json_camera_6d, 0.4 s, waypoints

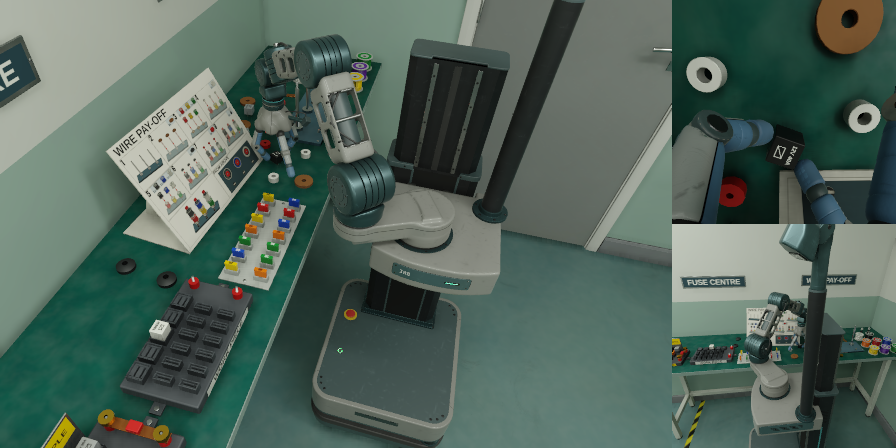R -179 -210 1394, -5 72 70, -90 27 -34, 35, tips 0 -27 157, 124 0 138, 0 28 157, -124 0 138. Base. Camera 869, 5 -71 -70
{"arm": {"position": [-0.179, -0.210, 1.394], "rotation": [0.430, 0.645, -0.632, -0.902, 0.269, -0.338], "gripper": 0.035, "thumb": [0.000, -0.027, 0.157], "index": [0.124, 0.000, 0.138], "middle": [0.000, 0.028, 0.157], "ring": [-0.124, 0.000, 0.138]}, "base": [0.000, 0.000, 0.000]}

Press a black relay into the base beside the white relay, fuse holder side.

{"arm": {"position": [-0.178, -0.211, 1.393], "rotation": [0.426, 0.647, -0.632, -0.903, 0.267, -0.336], "gripper": 0.028, "thumb": [0.000, -0.023, 0.157], "index": [0.123, 0.000, 0.138], "middle": [0.000, 0.027, 0.157], "ring": [-0.123, 0.000, 0.138]}, "base": [0.000, 0.000, 0.000]}
